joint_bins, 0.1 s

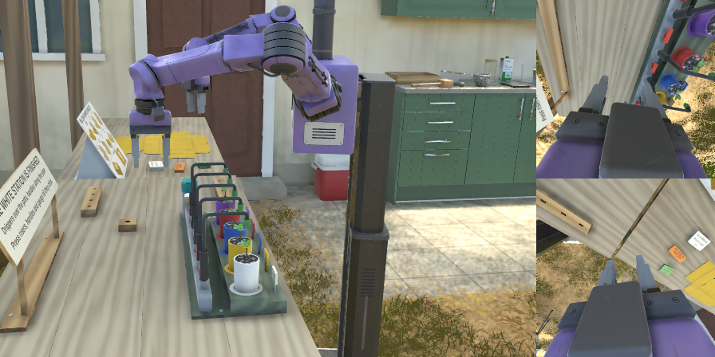R joints 160 49 10 105 -32 -81 -16, 472 -383 257, 0 0 -100, 84 -54 0, 38. L joints 156 58 20 106 -38 -89 -25, 473 374 257, 1 0 -100, -97 -24 -1, 60. Torso joints 837. Base. Camera 164 1751 626, 2 -96 -28, -100 -3 2

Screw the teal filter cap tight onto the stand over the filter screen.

128 128 128 128 128 128 128 103 128 128 128 128 128 128 128 163 128 128 128 128
